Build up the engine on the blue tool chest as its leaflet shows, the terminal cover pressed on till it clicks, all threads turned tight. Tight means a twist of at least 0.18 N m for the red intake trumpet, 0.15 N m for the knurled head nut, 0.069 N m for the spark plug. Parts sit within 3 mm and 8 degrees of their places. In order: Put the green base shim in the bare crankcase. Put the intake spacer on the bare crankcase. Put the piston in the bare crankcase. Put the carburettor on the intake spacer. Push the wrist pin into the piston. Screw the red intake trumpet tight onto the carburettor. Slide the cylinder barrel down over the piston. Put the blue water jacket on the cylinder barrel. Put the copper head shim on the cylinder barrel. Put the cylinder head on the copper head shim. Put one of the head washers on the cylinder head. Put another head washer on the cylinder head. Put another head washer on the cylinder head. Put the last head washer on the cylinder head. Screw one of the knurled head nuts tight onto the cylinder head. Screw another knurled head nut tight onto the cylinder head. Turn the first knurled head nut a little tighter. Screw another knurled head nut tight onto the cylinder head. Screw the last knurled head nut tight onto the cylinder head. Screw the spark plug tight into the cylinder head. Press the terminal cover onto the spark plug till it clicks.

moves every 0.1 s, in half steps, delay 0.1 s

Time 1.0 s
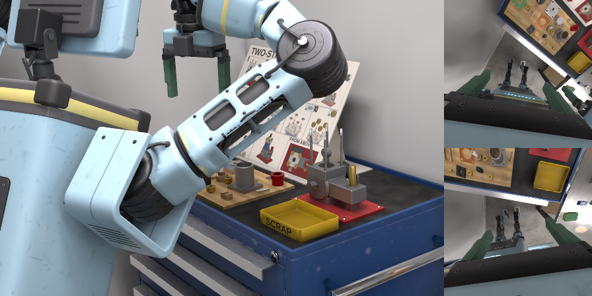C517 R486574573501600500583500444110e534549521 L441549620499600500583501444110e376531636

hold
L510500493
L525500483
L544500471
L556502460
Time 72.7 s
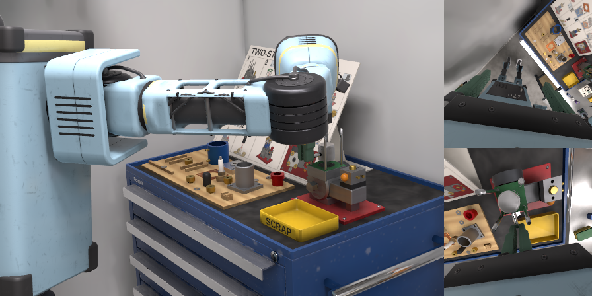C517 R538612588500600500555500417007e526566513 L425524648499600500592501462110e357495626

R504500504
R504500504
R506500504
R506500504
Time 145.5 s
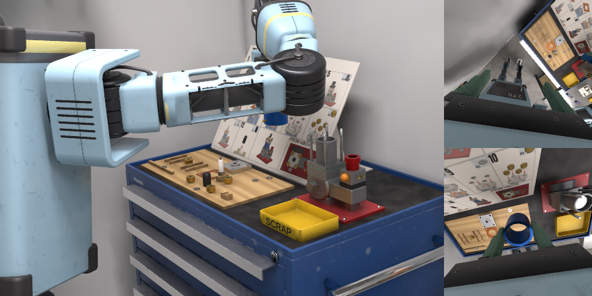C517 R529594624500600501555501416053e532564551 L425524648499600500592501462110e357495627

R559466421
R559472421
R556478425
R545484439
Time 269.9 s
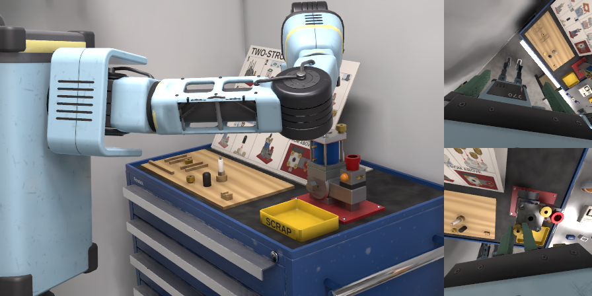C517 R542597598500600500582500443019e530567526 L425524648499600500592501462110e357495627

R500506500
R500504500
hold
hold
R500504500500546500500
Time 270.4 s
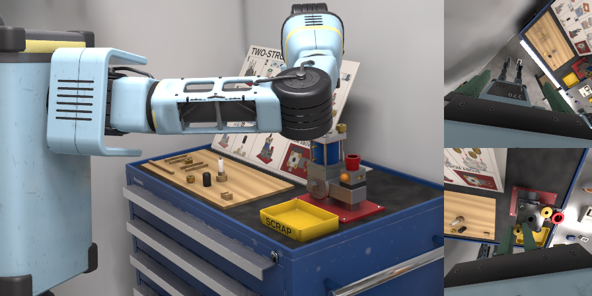C517 R542598598500600500582500443019e530567526 L425524648499600500592501462110e357495627

R500504500500592500500
R500504500500610500500
R500504500498612501500
R500504500498612501500e500494500
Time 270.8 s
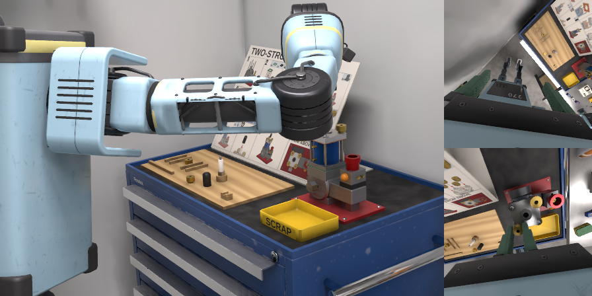C517 R542598598500600500542500409019e530568526 L425524648499600500592501462110e357495627

R500504500500610500500
R499502503500612500500
R499502503500612500500
R499502503500610500500
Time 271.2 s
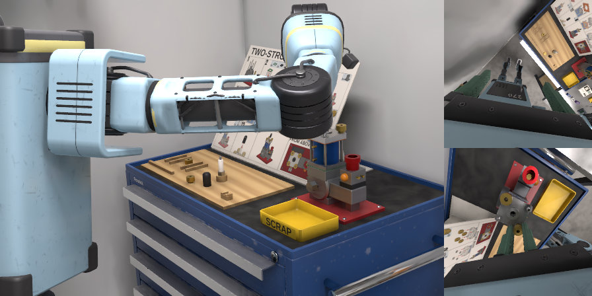C517 R542598597500600500460500408018e530567526 L425524647499600500592501462110e357495626

R499502503500612500500
R499502503500612500500
R501502502500610500500
R501502502500610500500
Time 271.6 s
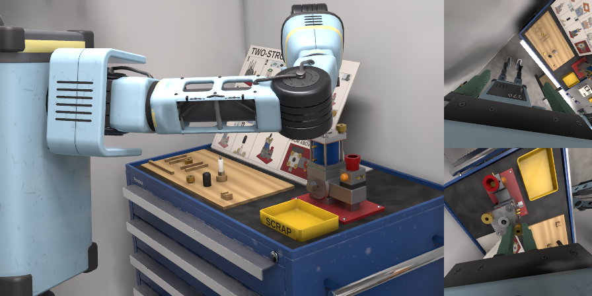C517 R542598597500600500405500468018e530567525 L425524647499600500592501462110e357495626

R501502502500612500500
R502502504500612500500
R502502504498612501500
R502502504498612501500
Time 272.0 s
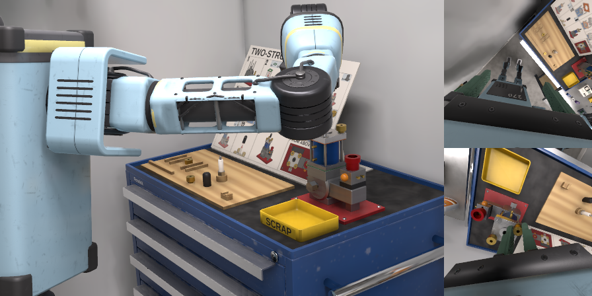C517 R542598597500600500413500549018e530567525 L425524647499600500592501462110e357495626

R502502504500612500500
R502502504499610498500
R501502502499612498500
R503502501500612500500
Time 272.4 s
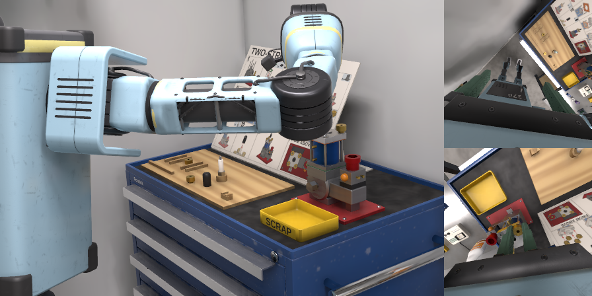C517 R542598598500600500477500597018e530568526 L425524647499600500592501462110e357495626

R503502501500610500500e500494496
R503502501499610498500
R503502501500612500500
R503502501500612500500
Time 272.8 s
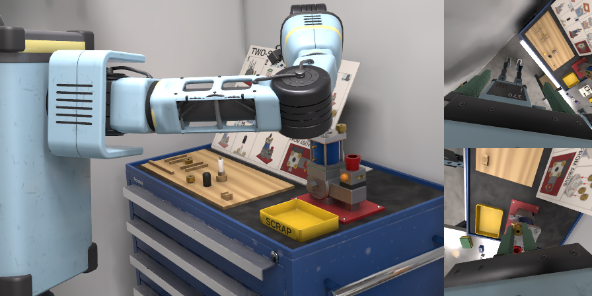C517 R542598598500600500557500582018e530567526 L425524648499600500592501462110e357495627

R503502501500604500500
R503502501500564500500
R502502499500522500500
hold
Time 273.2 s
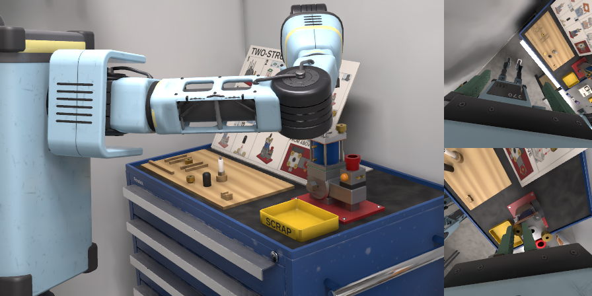C517 R542598598500600500596500527018e530567526 L425524647499600500592501462110e357495627

hold
R500502500500500500510
R500502500500500500508
hold
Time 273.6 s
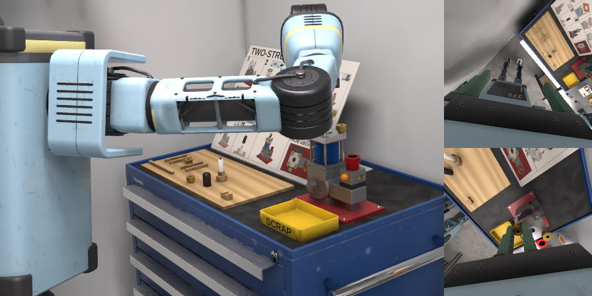C517 R542598598500600500597500525018e530567525 L425524648499600500592501462110e357495627

hold
R500500500500492500500
R500500500500454500500
R502500499500412500500
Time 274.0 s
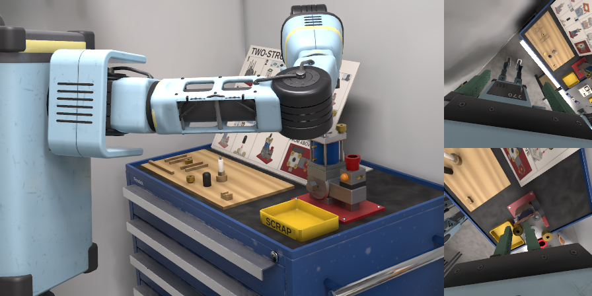C517 R542598598500600500596500527026e530567525 L425524648499600500592501462110e357495627

R500500500500392500500
R501500502500390500500
R501500502500388500500
R500500500500390500500
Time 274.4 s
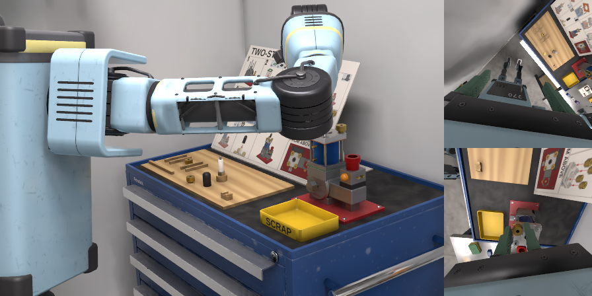C517 R542598598500600500553500585026e530567526 L425524647499600500592501462110e357495626

R499500498500390500500
R500500500500388500500
R500500500502388499500
R500500500502390499500
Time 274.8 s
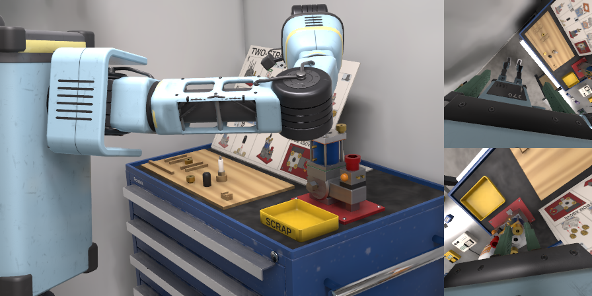C517 R542598598500600500473500596026e530568526 L425524647499600500592501462110e357495627

R500500500500390500500e500496500
R500500500500388500500
R500500500500388500500
R500500500500390500500
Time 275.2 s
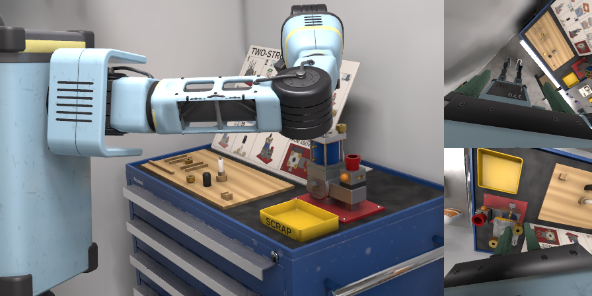C517 R542598598500600500410500544026e530567526 L425524647499600500592501462110e356495626

R500500500500390500500
R500500500500388500500
R500500500500388500500
R500500500501390502500
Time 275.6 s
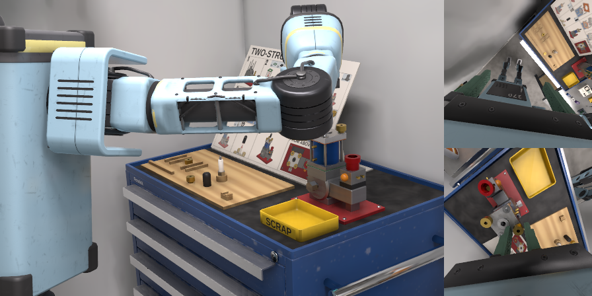C517 R542598598500600500407500463026e530567526 L425524648499600500592501462110e357495626

R500500500500390500500
R500500500500390500500
R500500500500388500500
R500500500500388500500e500496500
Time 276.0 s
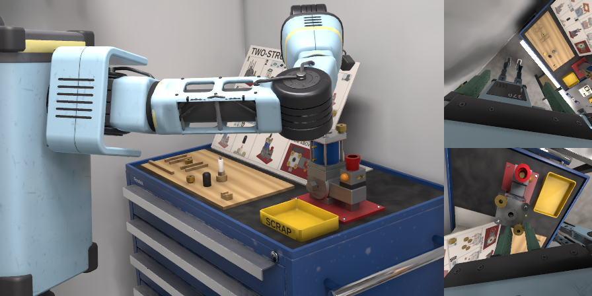C517 R542598598500600500464500407026e530568526 L425524648499600500592501462110e357495626

R500500500500390500500
R500498500500390500500
R500500500500388500500
R500500500500396500500
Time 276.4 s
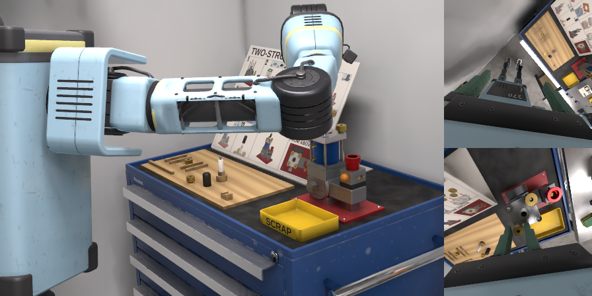C517 R542598598500600500546500411026e530567526 L425524647499600500592501462110e357495626

R500500500500436500500
hold
R500500500500496500500
hold
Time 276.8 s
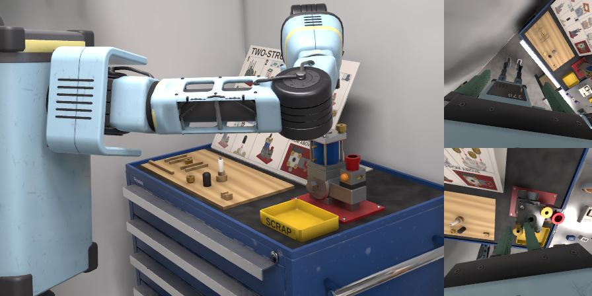C517 R542598598500600500582500443026e530567526 L425524648499600500592501462110e357495626

R500500500500500500483
hold
hold
hold
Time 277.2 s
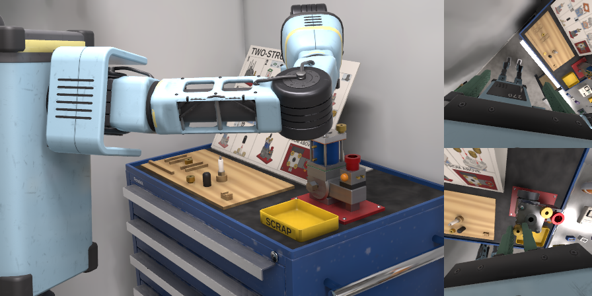C517 R542598598500600500583500444018e530567526 L425524648499600500592501462110e357495626

R500500500500526500500
R500500500500570500500
R500500500500600500500
R500500500500610500500
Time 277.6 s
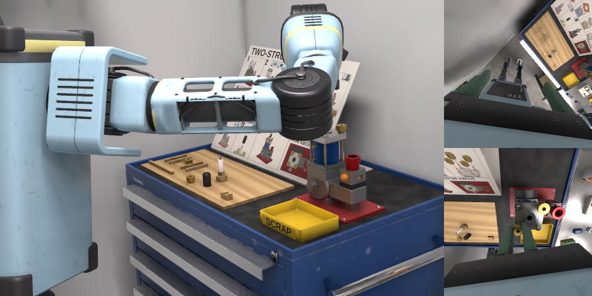C517 R542598598500600500567500426018e530567526 L425524648499600500592501462110e357495626

R500500500500612500500
R498500501500610500500
R498500501500610500500e501494502
R498500501500610500500
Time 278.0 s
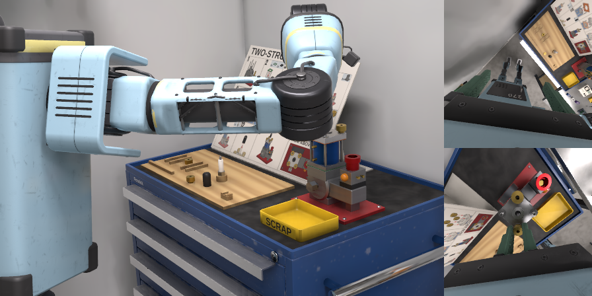C517 R542598598500600500490500400018e530568526 L426524647499600500592501462110e357495626

R499500503500612500500
R499500503500610500500
R499500503500612500500
R499500503500612500500
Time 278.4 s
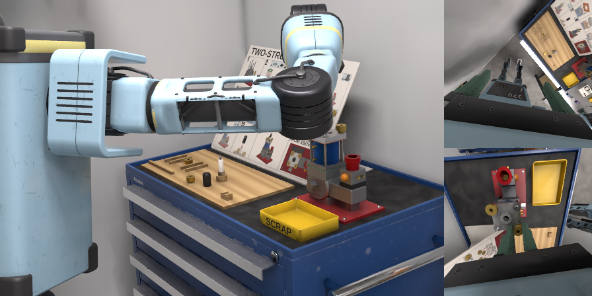C517 R542598597500600500420500440018e530567526 L425524647499600500592501462110e357495626

R499500503500610500500
R502500504500610500500
R502500504500612500500
R502502504500610500500
